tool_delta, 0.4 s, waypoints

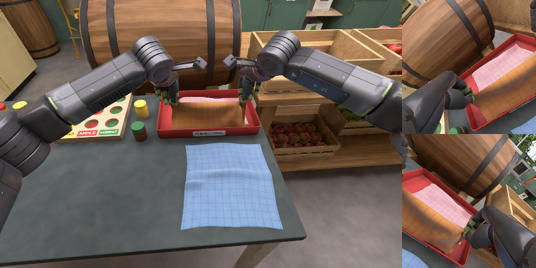R 137 391 523, -3 100 -1, -12 0 99, 0, tips 15 39 123, 18 53 125, 4 54 125, -12 48 122, -27 50 110. L -84 395 507, 3 100 0, 2 0 -100, 0, tips 16 -44 125, 21 -55 127, 2 -48 126, -13 -47 122, -28 -49 109. Base. Head -3 42. Camera 512, 0 73 68, 100 0 0

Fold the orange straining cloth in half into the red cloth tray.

R498512516500500500500t505528486i501483493m500492496r500500500l500500500 L499489516500500500500t503467483i499524489m503508495r500499500l500499500 B500500500
